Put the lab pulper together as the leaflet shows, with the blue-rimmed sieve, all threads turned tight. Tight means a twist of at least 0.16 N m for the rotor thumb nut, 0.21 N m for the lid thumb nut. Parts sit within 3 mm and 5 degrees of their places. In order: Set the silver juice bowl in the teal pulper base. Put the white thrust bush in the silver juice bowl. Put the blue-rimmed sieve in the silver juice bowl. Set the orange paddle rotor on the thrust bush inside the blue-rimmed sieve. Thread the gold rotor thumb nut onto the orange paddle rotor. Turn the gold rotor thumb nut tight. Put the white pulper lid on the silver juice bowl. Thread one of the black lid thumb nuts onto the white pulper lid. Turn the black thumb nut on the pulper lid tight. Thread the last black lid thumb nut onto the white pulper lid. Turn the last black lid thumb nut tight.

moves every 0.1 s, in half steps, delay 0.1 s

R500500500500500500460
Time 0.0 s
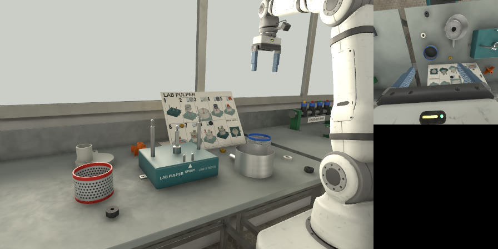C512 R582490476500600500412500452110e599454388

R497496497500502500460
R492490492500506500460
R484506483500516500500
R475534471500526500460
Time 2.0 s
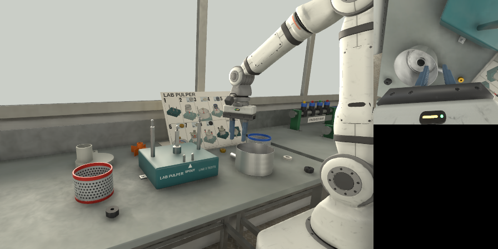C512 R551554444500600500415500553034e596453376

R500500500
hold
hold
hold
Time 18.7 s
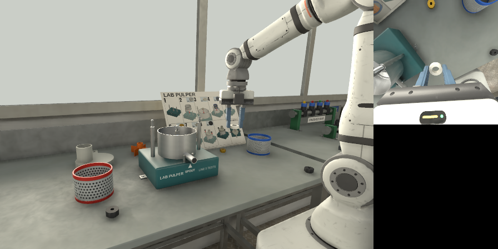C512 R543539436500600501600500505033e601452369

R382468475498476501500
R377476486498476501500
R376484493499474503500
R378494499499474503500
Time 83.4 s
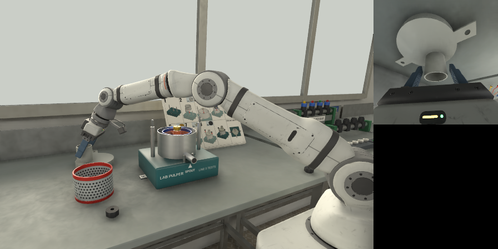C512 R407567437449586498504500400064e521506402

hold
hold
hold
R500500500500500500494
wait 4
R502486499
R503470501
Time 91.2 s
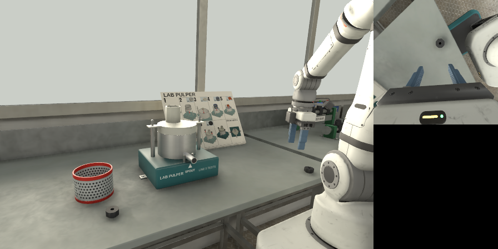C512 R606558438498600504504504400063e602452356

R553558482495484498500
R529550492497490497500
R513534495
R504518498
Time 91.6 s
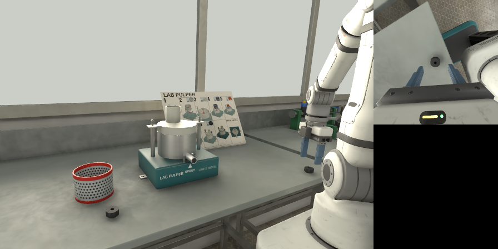C512 R616570434499600500515500401063e602452364

hold
hold
hold
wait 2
R502516504500500500488
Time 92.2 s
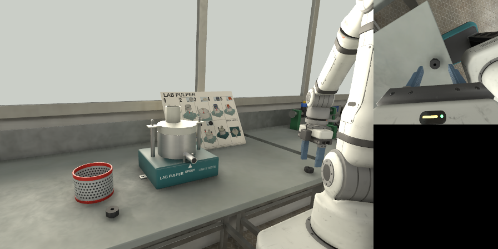C512 R616572434500600500515500401063e602452366

R502532506
R502540504
R500536500
R500522500
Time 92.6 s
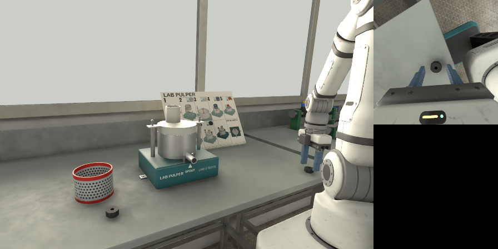C512 R617577435500600500515500401052e604452372

hold
hold
hold
R500500500500500500474
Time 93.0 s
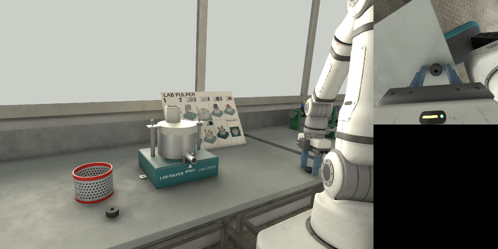C512 R617580435500600500515500401051e604452375

hold
hold
hold
hold
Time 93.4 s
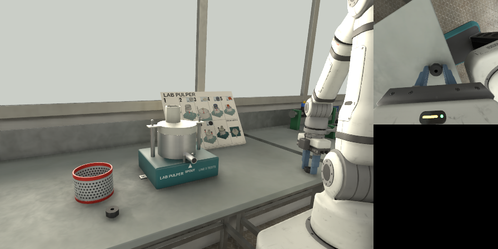C512 R617580435500600500515500401032e604452375

hold
hold
R500498500500500500492
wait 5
R500488500
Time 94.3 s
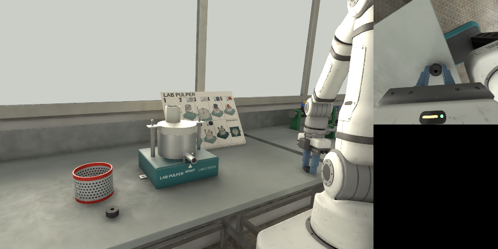C512 R617580435500600500515500401031e604452375

R496474500500498500500
R478456500500488500500
R458444502500474500500
R431440505500458500500
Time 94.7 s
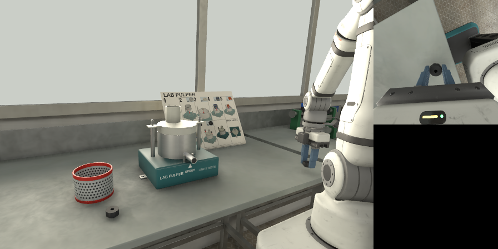C512 R613573435500600500521500402031e603452369

R411442504498448501500
R400446505498440501500
R396448506499438503500
R393448508501436502500
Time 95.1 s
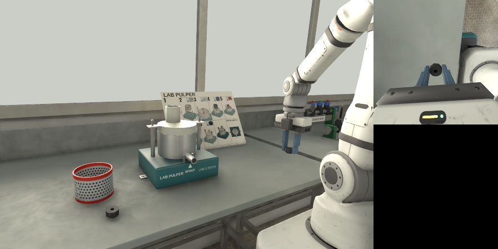C512 R594561436501600500558499418031e603452359

R392448506501436502500
R392446506499436503500
R393446508499436503500
R393448508499436503500
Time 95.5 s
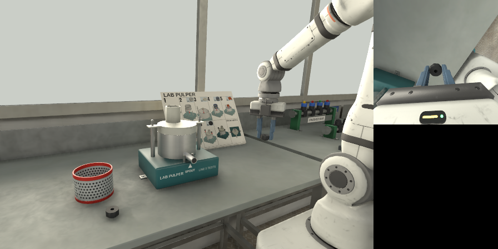C512 R571549437501600500589500454031e606452359

R392448506499436503500
R390448507498436501500
R390448507498436501500
R390450507499438503500
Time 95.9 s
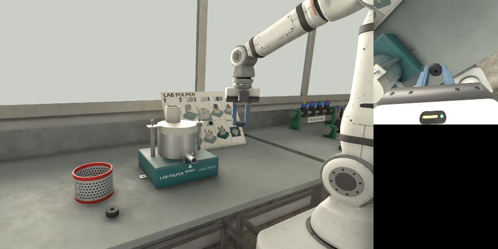C512 R548537437501600500600499501031e603452366

R393450508501438502500
R396454506500438500500
R405464505498444501500
R431486505499460503500
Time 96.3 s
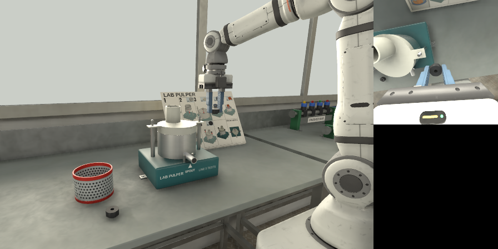C512 R525526438501600500589499545031e593453375

R460506503501476502500
R481514501500488500500
R492510501
R498506501500498500500
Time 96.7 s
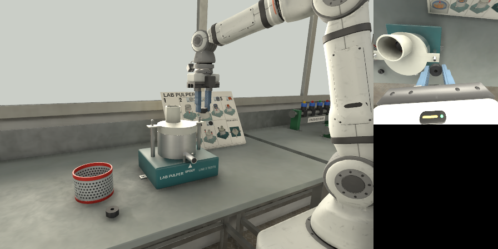C512 R517527439501600500580500559031e587454380

hold
hold
hold
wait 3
R493502509
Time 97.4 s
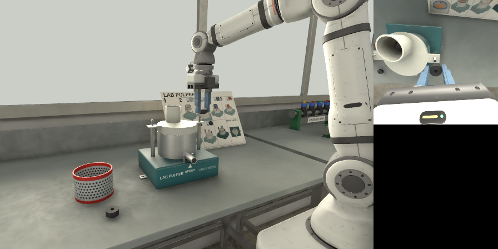C512 R517528439500600500580500560031e587454380

R486506519499500503500
R487510516
R494510507
R499506503
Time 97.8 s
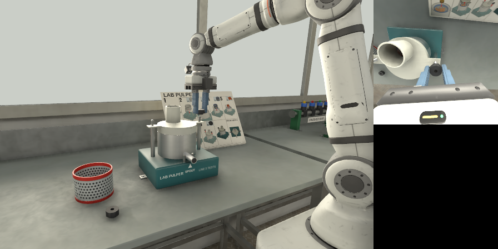C512 R515529442500600499580501560031e584455382

R499506503
R500510500
R501512497
R500508500
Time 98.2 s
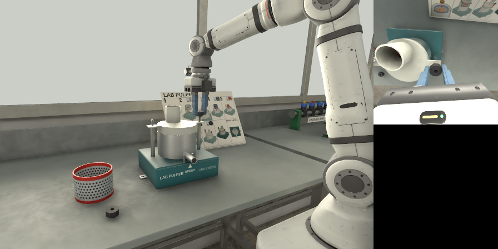C512 R515531442499600499580501560031e584455383

R500502500
R500500500
hold
R500500500
R500506500
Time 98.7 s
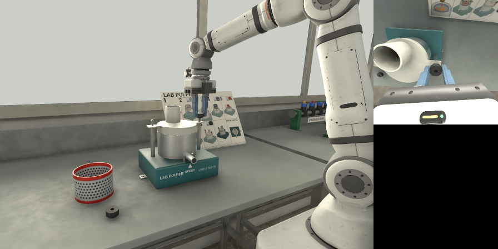C512 R515532442499600499580501560031e584455383

R500512500
R500514500
R500510500500508500500
R502504499499548498500
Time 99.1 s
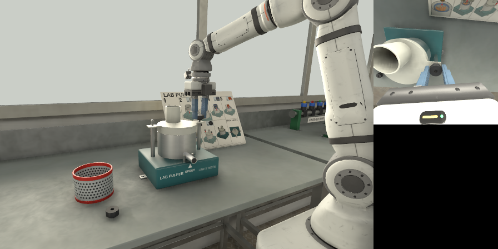C512 R515534442499600500580501560031e583455383

R502502499499588498500
R502502499500606500500
R502502499499612498500
R500502500499612498500
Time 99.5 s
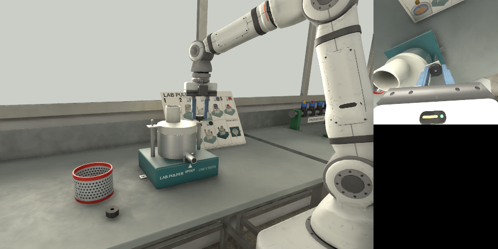C512 R515534442499600500600501510031e583455383

R500502500499612498500
R500502500499612498500
R500502500499612498500
R500502500499610498500
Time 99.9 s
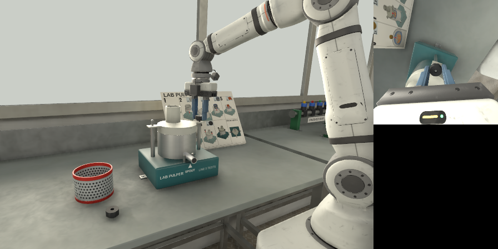C512 R515534442499600500574500432031e583455383

R500502500499610498500
R500502500497612499500
R500502500497612499500
R500502500497610499500
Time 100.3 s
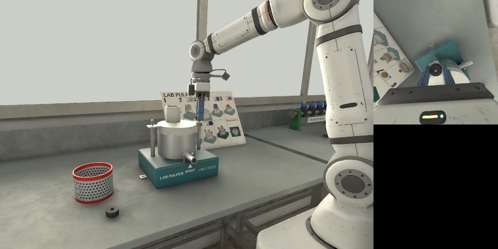C512 R515534442499600500499500400031e584455383

R500502500497610499500
R500502500497612499500
R498502501497612499500
R498502501499612498500
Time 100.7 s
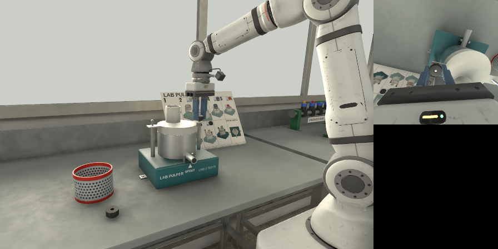C512 R515534442499600500425499433031e583455383

R498502501500612500500
R498502501500610500500
R500502500500610500500
R501502502500612500500
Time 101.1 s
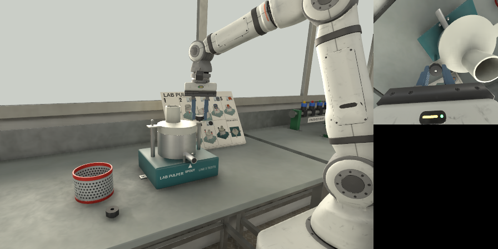C512 R515534442500600499401500510031e583455383

R501502502499612498500
R501502502499612498500
R501502502499610498500
R501502502499610498500
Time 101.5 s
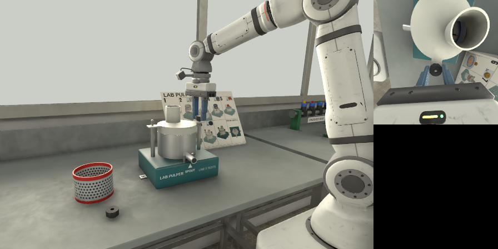C512 R514535442499600500441500581031e583455383

R501502502499612498500
R501502502499612498500
R500502500499604498500
R500502500497564499500
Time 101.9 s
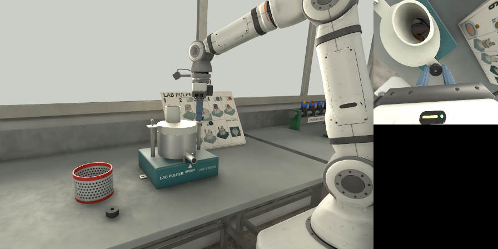C512 R514535442499600500521500598031e583455383

R500502500497524499500
hold
hold
R500502500500498500510
